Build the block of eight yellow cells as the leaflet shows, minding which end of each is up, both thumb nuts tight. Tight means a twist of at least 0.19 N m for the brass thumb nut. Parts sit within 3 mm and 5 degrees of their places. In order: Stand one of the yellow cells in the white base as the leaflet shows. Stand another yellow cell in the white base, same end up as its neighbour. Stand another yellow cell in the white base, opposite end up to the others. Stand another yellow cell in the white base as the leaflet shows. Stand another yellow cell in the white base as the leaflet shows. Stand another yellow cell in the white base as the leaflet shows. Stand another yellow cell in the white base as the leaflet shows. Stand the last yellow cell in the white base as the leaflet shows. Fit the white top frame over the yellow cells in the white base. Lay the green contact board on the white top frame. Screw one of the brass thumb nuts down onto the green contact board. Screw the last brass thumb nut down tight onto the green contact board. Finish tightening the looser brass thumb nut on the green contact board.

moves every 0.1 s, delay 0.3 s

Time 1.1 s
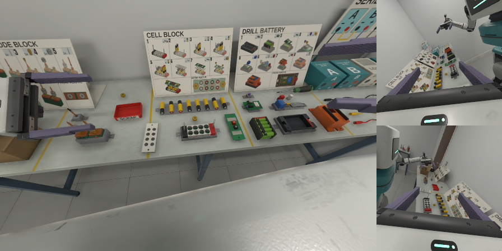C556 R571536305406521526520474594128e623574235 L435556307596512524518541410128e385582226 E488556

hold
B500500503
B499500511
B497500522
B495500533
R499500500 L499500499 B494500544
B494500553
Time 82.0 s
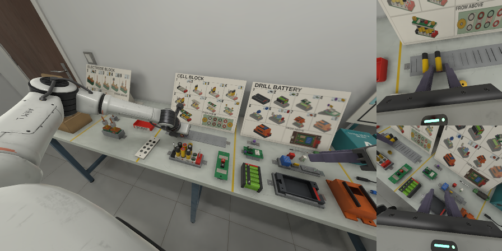C540 R604584308488582556598500521036e627543198 L491623376518582554595500469037e414536320 E527540

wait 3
L499493500
L499484500
L500470500501502502500e495484497
Re500498500 L500460500503504505500e497479497
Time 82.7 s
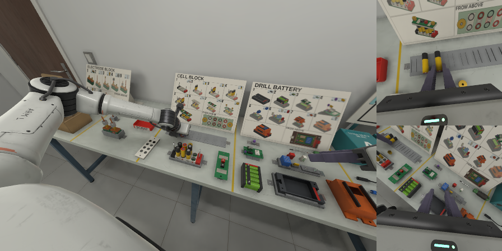C540 R604584308488582556598500521036e627543198 L491623376518582554595500469020e414535320 E527540

L500458499505508510500e500480498
L501463498507512516500e506478500
L504474492508515521500
L507484487508517525500
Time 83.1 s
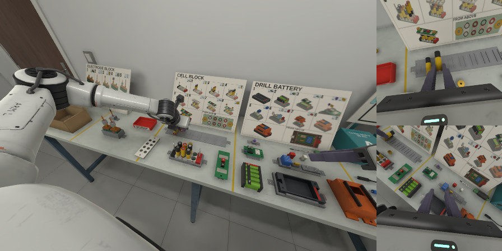C540 R604583308488582556598500521036e627542198 L491608376516581556593506465020e412527318 E527540

L510489481507518528500
L512491476506518530500
L513491474504517531500e548479504
L513491474501517531500e551478500
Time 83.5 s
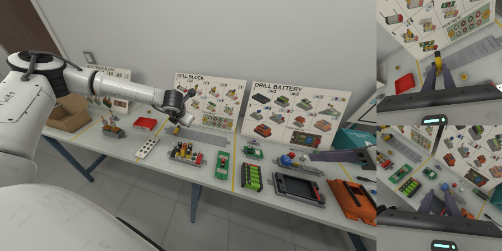C540 R604583308488582556598500521036e627542198 L493598372504578563575540447020e422519321 E527540

L513490474498516532500e551482497
L512491473496515532500
L512491473494515532500
L512491473492514533500
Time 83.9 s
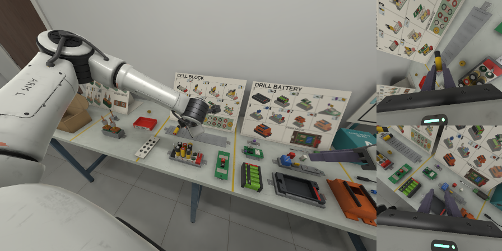C540 R604583308488582556598500521036e627542198 L499594360486572568532568434020e444511321 E527540

L513491473490513533500
L513492473487513532500
L510493476484513532500
L506494481483512531500
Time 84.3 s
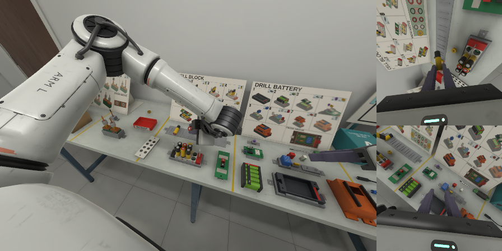C540 R604583308488582556598500521036e627542198 L504590348465566566482565426020e466508316 E527540

L503496488482510527500
L500498494483508523500e522500487
L499501498487506516500e517498489
L500503499492504510500
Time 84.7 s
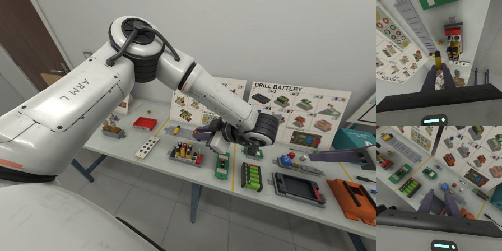C540 R604583308488582556598500521036e627542198 L507587340449561560448533421020e478510312 E527540

L499513500496502505500
L499523501
L500529500
L500531500
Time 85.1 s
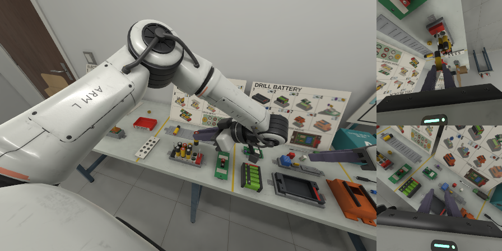C540 R604583308488582556598500521036e627542198 L508588338438558553436502423020e485511308 E527540

L500524500
L500514500
L501506500
L500502500
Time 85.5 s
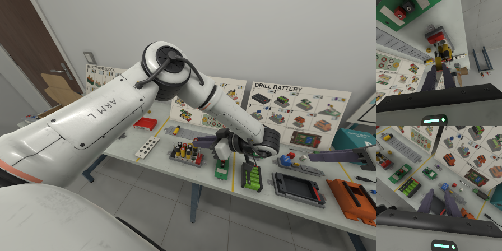C540 R604583308488582556598500521036e627542198 L507601338437557553436500423020e488520309 E527540

L500501500
hold
hold
hold
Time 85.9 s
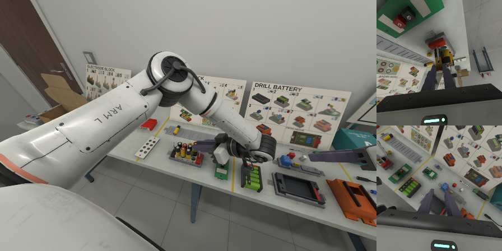C540 R604583308488582556598500521036e627542198 L507603338438557553436501424020e488521309 E527540

hold
L500501500
L500504500
L500508500
L500511500
L500512500
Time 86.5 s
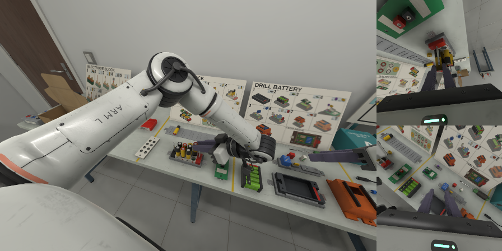C540 R604583308488582556598500521036e627542198 L507604338438557553436501423020e488522309 E527540

L500510500
L500506500
hold
L500501500
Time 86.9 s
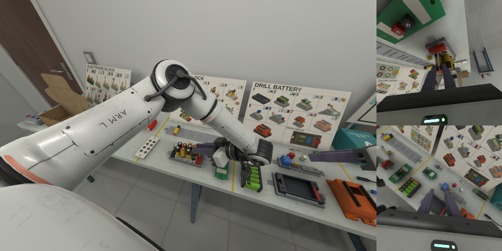C540 R604583308488582556598500521036e627542198 L507609338437557553436501423020e489525309 E527540

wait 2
L500500500499500500510
L500500500499500500505
L500500500500500500500
hold
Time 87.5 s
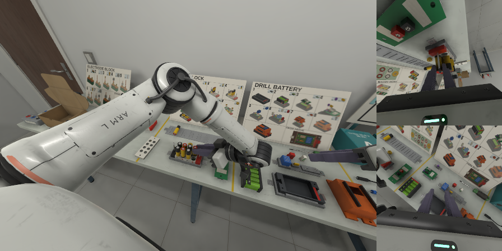C540 R604583308488582556598500521036e627542198 L507610338438557553436501424020e490526309 E527540

hold
hold
hold
hold
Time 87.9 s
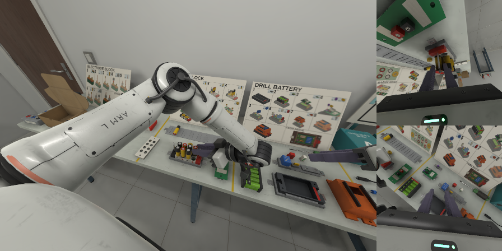C540 R604583308488582556598500521036e627542198 L507610338437557553436500424025e490526309 E527540

L502494499
L503486498
L505475496
L506468495501499499500
L505472497504498496500
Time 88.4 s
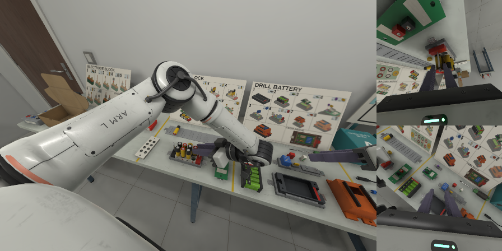C540 R604583308488582556598500521036e627542198 L508607337438557553435500424025e489524308 E527540

L502481500507497492500
L495491508512495485500
L489497516516492478503
L482499524518490473500
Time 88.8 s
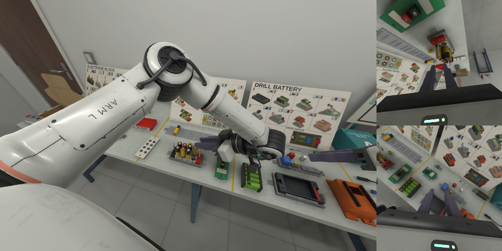C540 R604583308488582556598500521036e627542198 L510596336439558554437506423025e488518308 E527540

L477498529518489470505
L474498532516488468500
L474499532513487467500
L475499531510486467500e430508517
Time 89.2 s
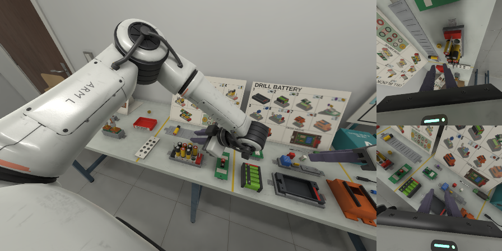C540 R604583308488582556598500521036e627542198 L503594346456563564460550423030e472508314 E527540

L475498531509485467504e427516513
L474499532506484467500e426519505
L474498531504484467500e426524498
L474498529502483467500e430524491
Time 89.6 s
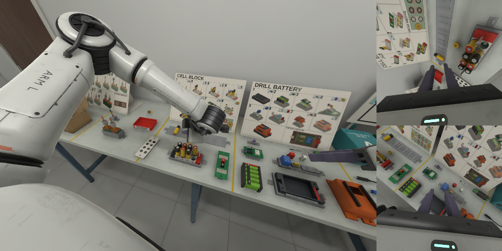C540 R604583308488582556598500521036e627542198 L492593360476570568508571430034e443509320 E527540

L476499527499483468500
L483504521497482470500
L489511513495482471503
L496522506493482472500
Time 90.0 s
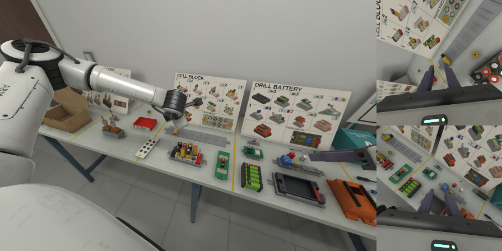C540 R604583308488582556598500521036e627542198 L481593372496575565557555440034e413519317 E527540

L500531501492482474500
L502534499493484479500
L502532499494488484500e497510499
L501524499495492490500e499506500
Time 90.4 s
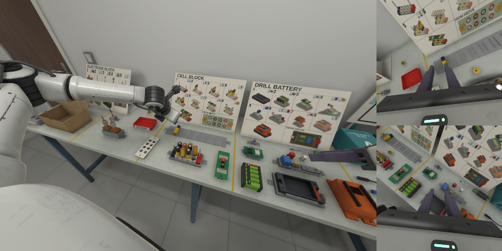C540 R604583308488582556598500521036e627542198 L478600376510580559586523455034e403526314 E527540

L501514499497496495500
L500507499
hold
hold
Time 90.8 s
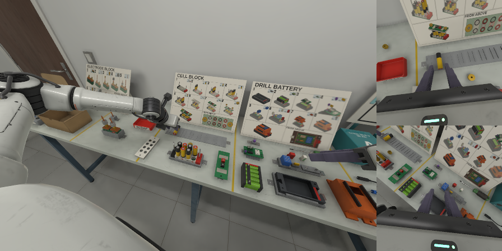C540 R604583308488582556598500521036e627542198 L479612376517582555595501469037e401531313 E527540

hold
L501502501
L501505502
L502511504
L502515506
L502516507
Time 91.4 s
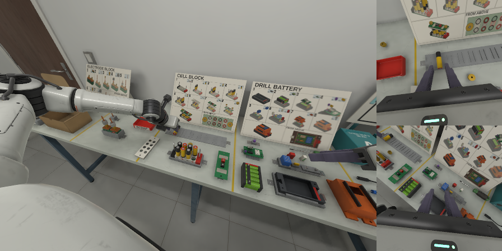C540 R604583308488582556598500521036e627542198 L479613376518582554595500469037e402532313 E527540

L502516506
L502512505
L501507503
hold
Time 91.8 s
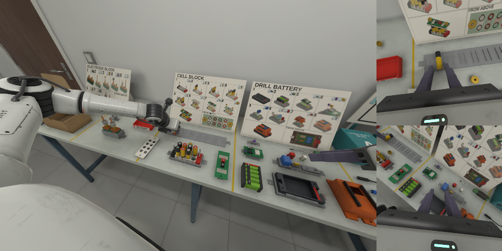C540 R604583308488582556598500521036e627542198 L480619378518582554595500469037e404534315 E527540

hold
L500500500500500500463
hold
hold
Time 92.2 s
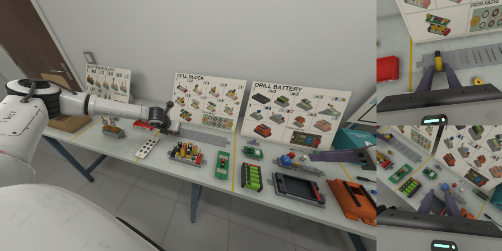C540 R604583308488582556598500521036e627542198 L480622379518582554595500469037e406536316 E527540

hold
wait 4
L500493500
L500485500
L500471500501502502500
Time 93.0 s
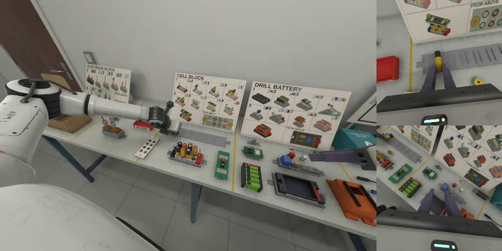C540 R604583308488582556598500521036e627542198 L480622379518582554595500469020e406536316 E527540

L500460500503504504500e495483496
L499458500504509508500
L499464501506513513500
L500476500508518518500
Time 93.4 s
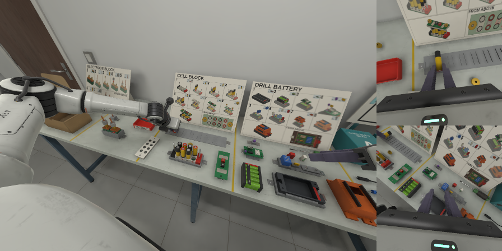C540 R604583308488582556598500521036e627542198 L480613379517582555594502467020e403531314 E527540

L502487497509521521500
L506493489509522524500e511489505
L510494482509523526500e517485507
L515492475508523527500
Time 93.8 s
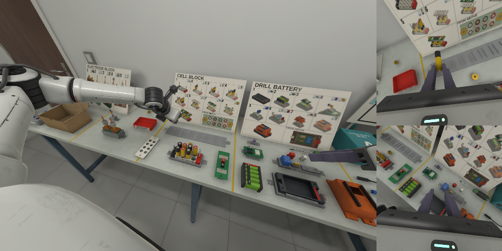C540 R604583308488582556598500521036e627542198 L480600379513579560581526448020e404526314 E527540

L518491469506521527500
L519491466505521528500
L518492466504521529500
L518491467503520530500e549478506
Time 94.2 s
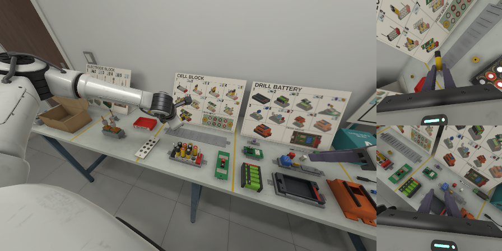C540 R604583308488582556598500521036e627542198 L485597370504574567543559431020e414519318 E527540

L519491466502519530500e556476502
L519491466501519531500
L519491466500518531500
L518491466498518532500
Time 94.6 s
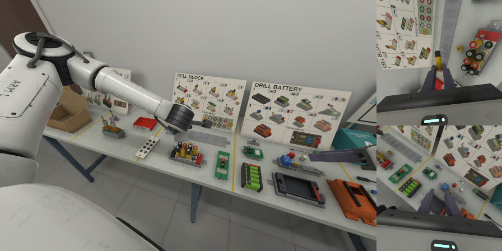C540 R604583308488582556598500521036e627542198 L493593355494570572490571430020e435510320 E527540

L518491467497517532500
L515492471496517532500
L511494478495516532500
L506496487494513528500
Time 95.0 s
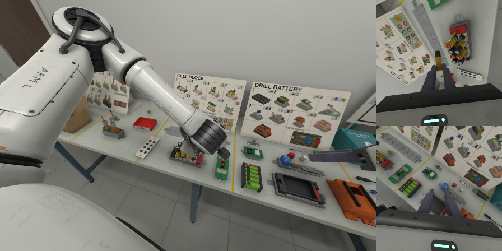C540 R604583308488582556598500521036e627542198 L500590342483565574446557438020e454505318 E527540

L502498494494511523500
L500501498495508517500
L500505499497505511500
L500514500499502506500
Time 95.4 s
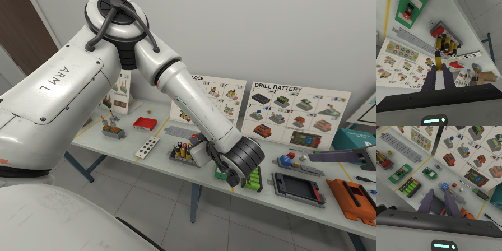C540 R604583308488582556598500521036e627542198 L505587332470559575413515454020e473503311 E527540

L500522500500501502500
L500529500
L500531500
L500524500
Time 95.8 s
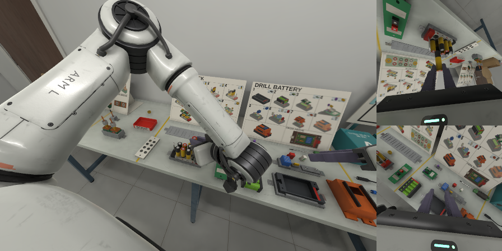C540 R604583308488582556598500521036e627542198 L505591332466557575409500459020e477507311 E527540

L500514500
L500507500
L500502500
hold
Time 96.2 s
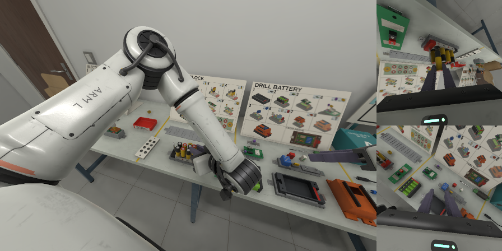C540 R604583308488582556598500521036e627542198 L505602332467557575409500459020e481514311 E527540

hold
hold
L500500500
L500501500
L500505500
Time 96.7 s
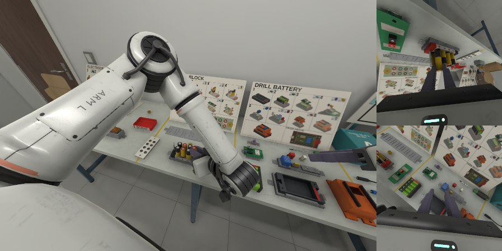C540 R604583308488582556598500521036e627542198 L505603332467557575409500460020e481514312 E527540

L500508500
L500511500
L500512500
L500510500
L500506500
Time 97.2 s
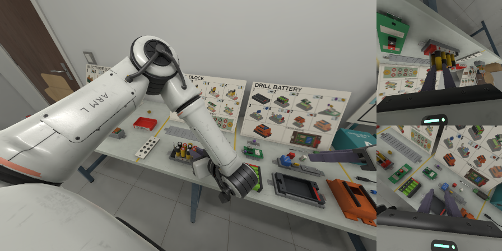C540 R604583308488582556598500521036e627542198 L505606332467557575409500460020e482516312 E527540

L500503500
hold
L500500500
hold
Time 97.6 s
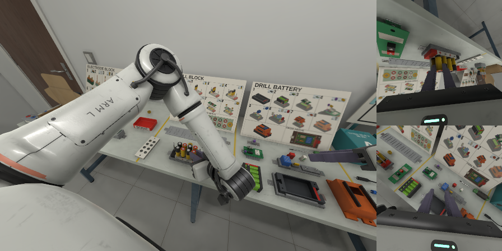C540 R604583308488582556598500521036e627542198 L505610332467557575409500460020e483519312 E527540

L500500500500500500510
L500500500500500500505
hold
hold
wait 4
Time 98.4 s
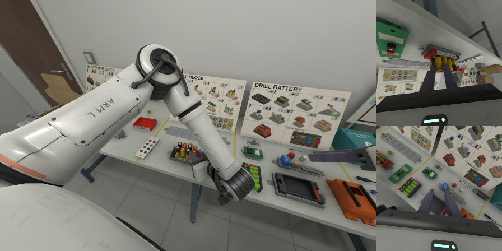C540 R604583308488582556598500521036e627542198 L505610332467557575409500460025e483519312 E527540

L503494499
L507486499
L514474498500500499500
L520466498501500497503
L522470501503498492500
L514482506504494485507
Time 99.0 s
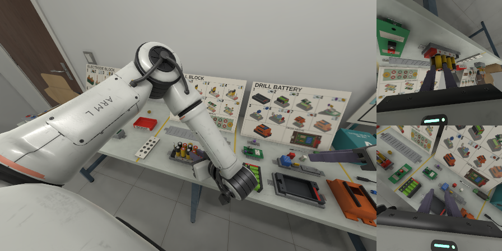C540 R604583308488582556598500521036e627542198 L506607331466557575409499459024e483517311 E527540

L501493516505489475500
L489499525505486467508
L476502532504482462500
L465502536503480460508
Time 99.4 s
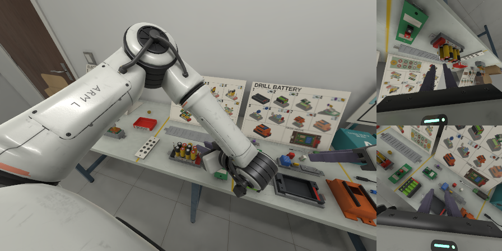C540 R604583308488582556598500521036e627542198 L513596332470559575412512455032e481511310 E527540

L455502537500478460500e409502513
L448502535498477462508
L444501530496477465500
L442501525495477468508
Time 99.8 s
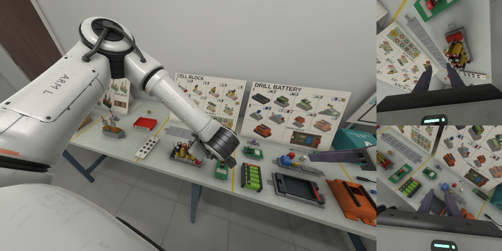C540 R604583308488582556598500521036e627542198 L504596345485567573445556438048e455509319 E527540

L440501518494476469500
L438502512492475470500
L439502506490474471508
L442502500488472472500
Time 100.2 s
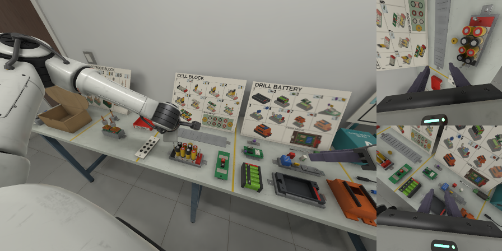C540 R604583308488582556598500521036e627542198 L477596360502576565512565424064e401520311 E527540

L452503494487470473503
L467506489487470475500
L482515486488473480500
L494530484489479486500
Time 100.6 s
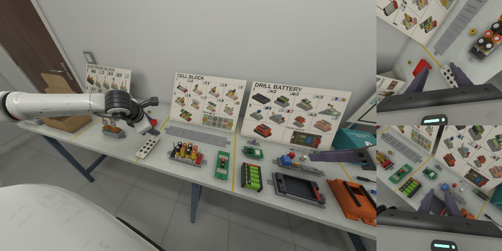C540 R604583308488582556598500521036e627542198 L452597361513583555565535432075e376537287 E527540

L500536486492486491500
L501529490496493496500e500497501
L500518494499498499500e500496501
L500508498e499497500
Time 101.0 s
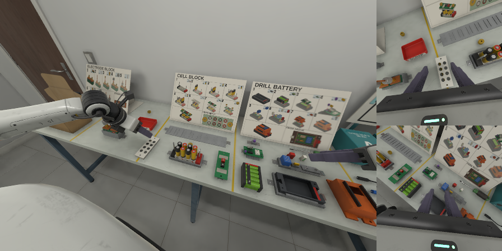C540 R604583308488582556598500521036e627542198 L445606355518587545591503458075e372541280 E527540

hold
hold
hold
L501502501
